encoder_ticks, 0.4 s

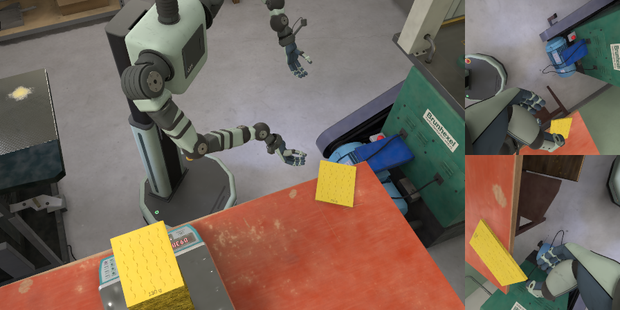R joints 27 3 105 65 -32 44 37, 550 36 19, 98 19 0, 1 -8 -100, 32, tips 13 17 104, 17 62 105, 4 61 105, -11 62 102. L joints 64 93 97 131 30 16 91, 447 305 224, 89 -41 -18, 16 -7 98, 59, tips 13 -3 104, 18 -75 106, 3 -75 105, -11 -75 102. Torso joints 839. Camera 666 -886 1352, -23 51 -83, 91 41 0
2355,2077,3244,2784,1683,2550,2467,32,13,17,104,17,62,105,4,61,105,-11,62,102,2773,3108,3150,3541,2394,2235,3080,59,13,-3,104,18,-75,106,3,-75,105,-11,-75,102,839

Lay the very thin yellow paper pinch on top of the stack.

2386,1980,3241,2610,1706,2503,2503,32,13,17,104,17,62,105,4,61,105,-11,62,102,2773,3107,3150,3544,2394,2238,3081,60,13,-3,104,18,-75,106,3,-76,105,-11,-75,102,839
